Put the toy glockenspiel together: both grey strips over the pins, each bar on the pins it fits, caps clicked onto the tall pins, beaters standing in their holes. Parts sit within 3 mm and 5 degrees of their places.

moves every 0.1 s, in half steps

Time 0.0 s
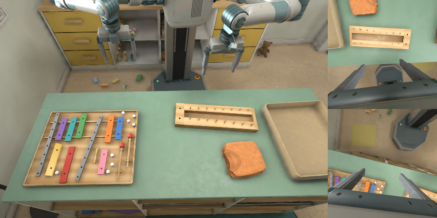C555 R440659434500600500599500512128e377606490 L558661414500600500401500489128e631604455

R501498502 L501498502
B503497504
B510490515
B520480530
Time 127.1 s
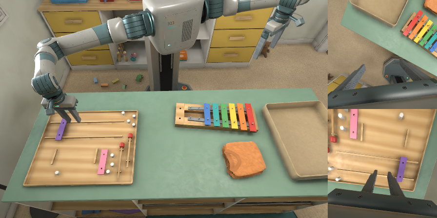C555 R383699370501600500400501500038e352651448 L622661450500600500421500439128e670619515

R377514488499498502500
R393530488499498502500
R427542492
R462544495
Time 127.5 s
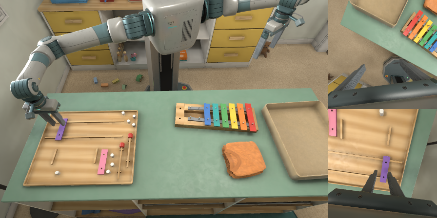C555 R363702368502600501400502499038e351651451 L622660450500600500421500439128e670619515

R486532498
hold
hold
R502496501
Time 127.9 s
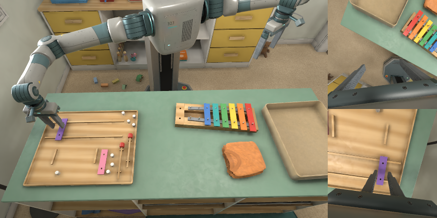C555 R359708368501600500400501498038e351651452 L622661449500600500421500439128e670619515

hold
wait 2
R504496501
R506496502
hold
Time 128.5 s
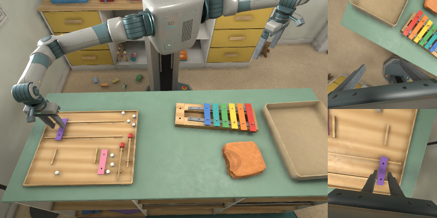C555 R360707368500600500400500499038e351651452 L622660449500600500421500439128e670619515

hold
hold
R501500502
R501514504e501512502
R501530504e500512506
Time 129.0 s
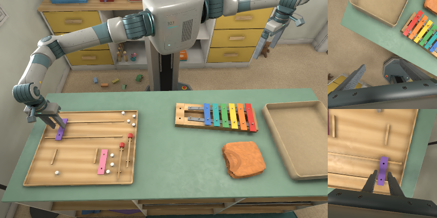C555 R360709368500600500400500499038e351651452 L622660449500600500421500439128e670619515

R501540504
R501540502
R501526502
hold
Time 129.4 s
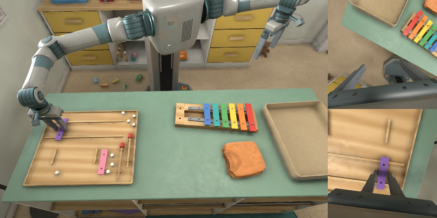C555 R360715368500600500400500499038e351652452 L622660449500600500421500439128e670619515

hold
hold
R501496502499498502485
hold
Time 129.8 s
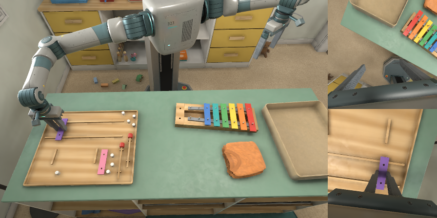C555 R360715368500600500400500498029e351652453 L622660449500600500421500439128e670619515

hold
R499498502
R499498502498500499492
hold
hold
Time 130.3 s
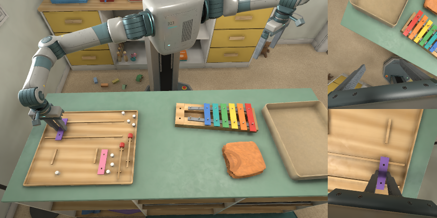C555 R360715368500600500400500498029e351652453 L622660449500600500421500439128e670619515

R499498502500500500500
hold
R501486502
R501466502
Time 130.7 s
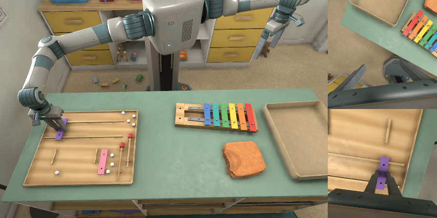C555 R360715368500600500400500498029e351652453 L622661449500600500421500439128e670619515

R506438502
R513412504e502494486
R538406505500502500500e502486486
R572418510e502476480
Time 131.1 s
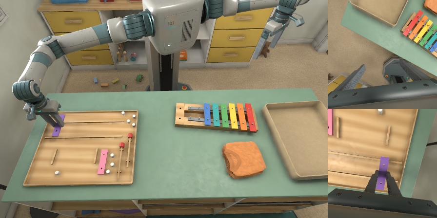C555 R362703368500600499400500498029e351651452 L622661449500600500421500439128e670619515

R602444513e502472478
R624470517502502501500e503478476
R637484516e507486467
R641494517501502498500e509484461
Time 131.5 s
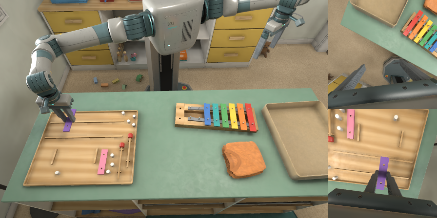C555 R381696370499600500400499499029e352647448 L622661449500600500421500439128e670619514

R641496517501502498500e514482450
R641498517
R641496517501502498500
R643498518
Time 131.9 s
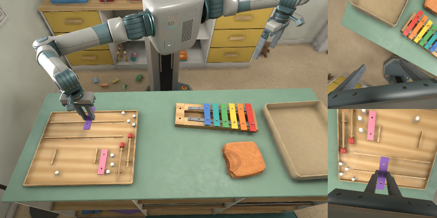C555 R405695373499600500400499500029e354643439 L622660449500600500421500439128e670619515

R643498518501502498500
R643496518501504498500
R641496517
R641496517
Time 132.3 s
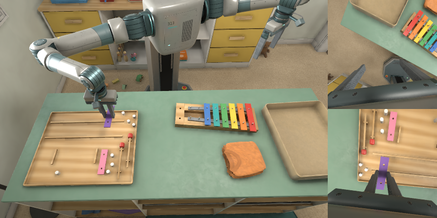C555 R429695375499600500400499502029e361637424 L622661449500600500421500439128e670619515

R641498517501502498500e569456395
R641498517e580448394
R641496517
R641496517499502498500
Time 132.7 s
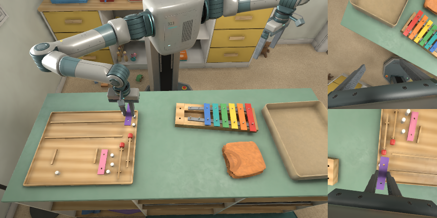C555 R453695378499600500400499503029e374629406 L622661449500600500421500439128e670619515

R641494517
R641496517501504498500
R641496517
R639496517e632464417
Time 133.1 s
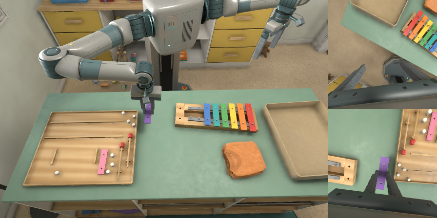C555 R474695380499600500400499505029e394622389 L622661450500600500421500439128e670619515

R639496517501502498500e635468426
R639496517499502498500e641470436
R639498517e645480444
R639498517499502498500e644482454
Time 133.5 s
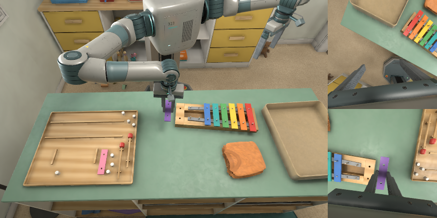C555 R501694383499600500400499506029e418616377 L623661450500600500421500439128e670619515

R637496516
R637496516501502498500
R635500515501502498500
R627510515
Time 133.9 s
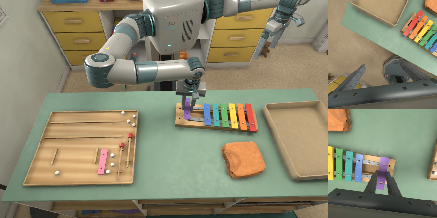C555 R525694385499600500400499507029e443614371 L623661450500600500421500439128e670619515

R601524512499502498500
R564536508
R528538504e538520496
hold
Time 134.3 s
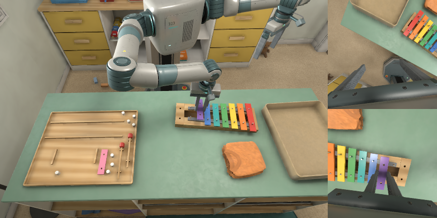C555 R539699386499600500400499508029e458617369 L623661450500600500421500439128e670619515

hold
R498500501500500500500
hold
hold
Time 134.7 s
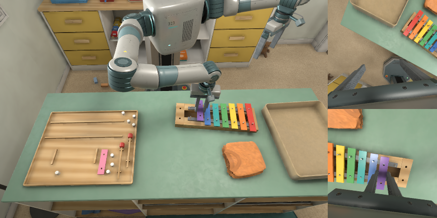C555 R540701387500600500400500508029e458617369 L623661450500600500421500439128e670619515

R496500501
R496504499500502500500
R496508499
R496510499
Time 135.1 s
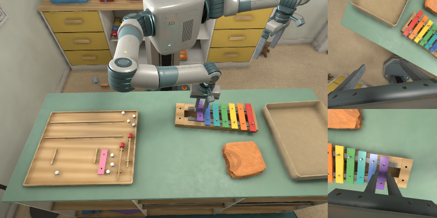C555 R539702386500600500400500509029e458618369 L623661450500600500421500439128e670619515

R498512501
R498512501
R498512501
R498512501
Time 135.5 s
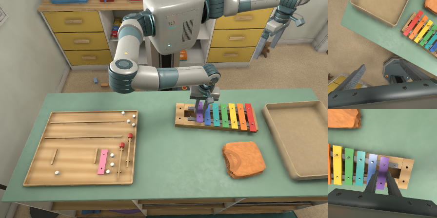C555 R539704386499600500400500509029e458619369 L623661450500600500421500439128e670619515

R498512501
R498512501
R498512501
R498512501
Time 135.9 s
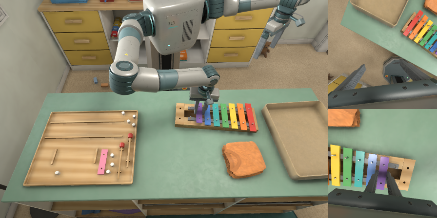C555 R539707386500600500400500509029e458621369 L623661450500600500421500439128e670619515

R498510501
hold
hold
hold
hold
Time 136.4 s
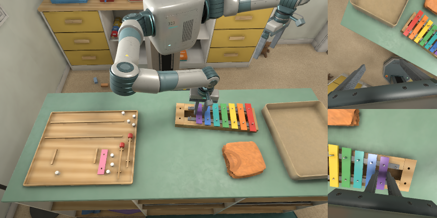C555 R539708386500600500400500509029e459622369 L623661450500600500421500439128e670619515

R498498499
R498498499500500500510
R498498499500500500503
R500488500
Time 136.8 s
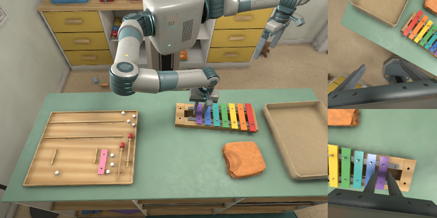C555 R539708386499600500400499509032e459622369 L623661450500600500421500439128e670619515

R499470502
R487448496
R465430486
R435436467
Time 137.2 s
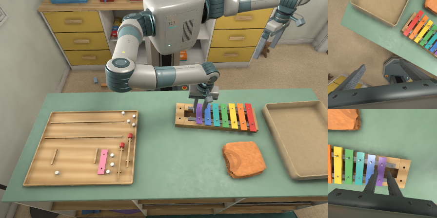C555 R536699385500600500400500509032e456618369 L623661450500600500421500439128e670619515

R407460453501498498500e395482510
R387486443500496500505
R378500440500496500500
R378502440
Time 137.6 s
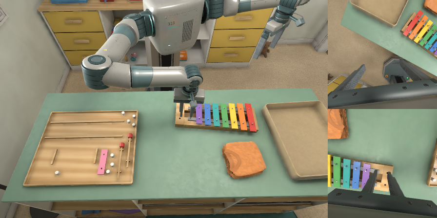C555 R518696375500600500400500507037e436616371 L623661450500600500421500439128e670619515

R378504440500498500500
R376504438500498500500
R376504438e394518536
R376504438499496502500e399516540
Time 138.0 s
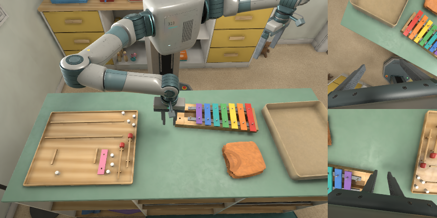C555 R497697364501600500400501506037e415620377 L623661450500600500421500439128e670619515

R378504438e409516541
R378504438e411522543
R378504438500498500500e419522544
R378504438e425516545
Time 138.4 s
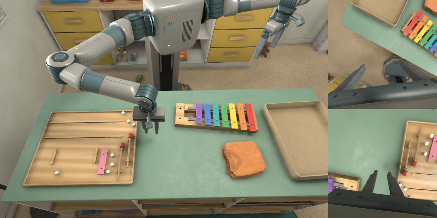C555 R476698354501600501400501504037e399623385 L623661450500600500421500439128e670619515

R378504438499496502500
R378502438
R378502438498496501500
R378502438
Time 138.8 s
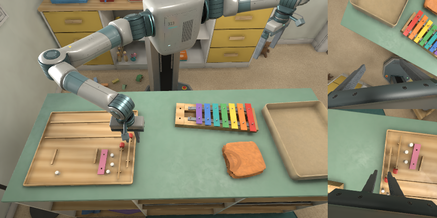C555 R455699343500600500400500502037e388626392 L623661450500600500421500439128e670619515

R378504438
R378504438500498500500
R380504439e477506521
R385510442499496502500
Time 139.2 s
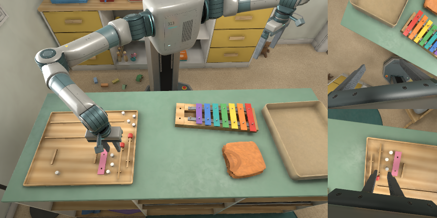C555 R434700332501600501400501501037e381629398 L622661450500600500421500439128e670619515

R396526448
R420540461
R453550476
R480540490
